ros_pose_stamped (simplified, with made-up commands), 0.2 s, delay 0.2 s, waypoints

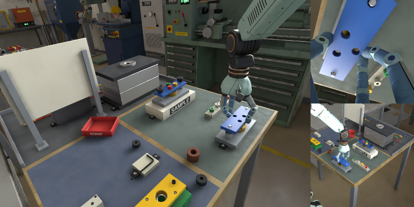R 358 -181 918, -1 1 -100, 99 14 -1, 30, tips 0 -56 146, 5 4 146, -5 4 146. Base. Camera 69 341 1303, 71 -49 -51, -60 -80 -8
pose: {position: {x: 0.3576, y: -0.1811, z: 0.9178}, orientation: {x: -0.656, y: -0.755, z: 0.000, w: 0.005}}
gripper: {position: 0.0300}
thumb: {thumb_x: 0.0000, thumb_y: -0.0564, thumb_z: 0.1462}
index: {index_x: 0.0050, index_y: 0.0041, index_z: 0.1460}
middle: {middle_x: -0.0045, middle_y: 0.0041, middle_z: 0.1461}
base: {forward: 0.0000, left: 0.0000, turn_left: 0.000}

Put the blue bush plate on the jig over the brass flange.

pose: {position: {x: 0.3576, y: -0.1811, z: 0.9078}, orientation: {x: -0.656, y: -0.755, z: -0.002, w: 0.004}}
gripper: {position: 0.0364}
thumb: {thumb_x: 0.0000, thumb_y: -0.0364, thumb_z: 0.1442}
index: {index_x: -0.0149, index_y: -0.0080, index_z: 0.1310}
middle: {middle_x: 0.0155, middle_y: -0.0079, middle_z: 0.1311}
base: {forward: 0.0002, left: 0.0006, turn_left: 0.000}
